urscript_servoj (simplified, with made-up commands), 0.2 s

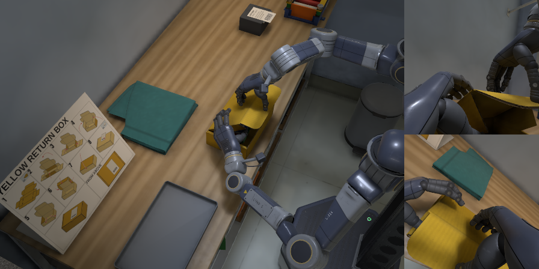R joints 8 81 -67 86 51 -104 68, 507 14 981, -18 1 -98, 98 -5 -18, 74, tips 15 3 125, 21 92 125, 4 91 125, -12 93 121, -28 93 108. L joints 61 54 -99 81 3 36 97, 545 75 941, 14 -95 -27, -76 8 -65, 79, tips 17 5 124, 21 -89 125, 4 -89 125, -12 -90 122, -27 -90 109. Torso joints 523. Base. Camera 250 909 2008, 28 -54 -79, -90 -44 -1
right: servoj([0.1376, 1.4120, -1.1616, 1.4987, 0.8978, -1.8151, 1.1861])
right: rq_move(59)
right: set_thumb([0.015, 0.003, 0.125])
right: set_index([0.021, 0.092, 0.125])
right: set_middle([0.004, 0.091, 0.125])
right: set_ring([-0.012, 0.093, 0.121])
right: set_little([-0.028, 0.093, 0.108])
left: servoj([1.0635, 0.9384, -1.7275, 1.4134, 0.0442, 0.6232, 1.7013])
left: rq_move(45)
left: set_thumb([0.017, 0.005, 0.124])
left: set_index([0.021, -0.089, 0.125])
left: set_middle([0.004, -0.089, 0.125])
left: set_ring([-0.012, -0.090, 0.122])
left: set_little([-0.027, -0.090, 0.109])
set_torso([0.523])
set_base([0.000, 0.000, 0.0000])

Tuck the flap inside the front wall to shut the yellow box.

right: servoj([0.1390, 1.4109, -1.1629, 1.5019, 0.8962, -1.8147, 1.1871])
right: rq_move(58)
right: set_thumb([0.015, 0.002, 0.125])
right: set_middle([0.004, 0.092, 0.125])
left: servoj([1.0974, 1.0049, -1.7618, 1.3904, 0.0414, 0.6849, 1.7530])
left: rq_move(64)
left: set_thumb([0.015, -0.003, 0.124])
left: set_index([0.021, -0.089, 0.126])
left: set_little([-0.028, -0.091, 0.109])
set_base([0.000, 0.000, -0.0002])
